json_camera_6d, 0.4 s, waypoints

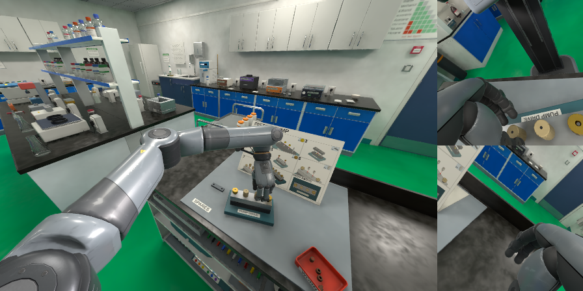R 556 234 312, -1 85 52, 59 -41 69, 56, tips 17 11 124, 27 83 125, 6 83 124, -16 83 121. L 153 186 579, -1 80 59, -12 -59 80, 29, tips 17 -24 123, 26 -69 125, 6 -69 124, -13 -41 64. Base. Camera 584, 0 -85 -52
{"right": {"position": [0.556, 0.234, 0.312], "rotation": [-0.804, -0.317, 0.503, 0.594, -0.415, 0.689], "gripper": 0.056, "thumb": [0.017, 0.011, 0.124], "index": [0.027, 0.083, 0.125], "middle": [0.006, 0.083, 0.124], "ring": [-0.016, 0.083, 0.121]}, "left": {"position": [0.153, 0.186, 0.579], "rotation": [-0.992, 0.065, -0.106, -0.124, -0.590, 0.798], "gripper": 0.029, "thumb": [0.017, -0.024, 0.123], "index": [0.026, -0.069, 0.125], "middle": [0.006, -0.069, 0.124], "ring": [-0.013, -0.041, 0.064]}, "base": [0.000, 0.000, 0.000]}

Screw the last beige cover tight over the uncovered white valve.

{"right": {"position": [0.556, 0.234, 0.312], "rotation": [-0.804, -0.317, 0.503, 0.594, -0.415, 0.689], "gripper": 0.056, "thumb": [0.017, 0.011, 0.124], "index": [0.027, 0.082, 0.125], "middle": [0.006, 0.083, 0.124], "ring": [-0.015, 0.084, 0.121]}, "left": {"position": [0.148, 0.143, 0.553], "rotation": [-0.879, 0.246, -0.408, -0.470, -0.587, 0.659], "gripper": 0.028, "thumb": [0.017, -0.024, 0.123], "index": [0.026, -0.069, 0.124], "middle": [0.006, -0.069, 0.124], "ring": [-0.013, -0.041, 0.066]}, "base": [0.000, 0.000, 0.000]}
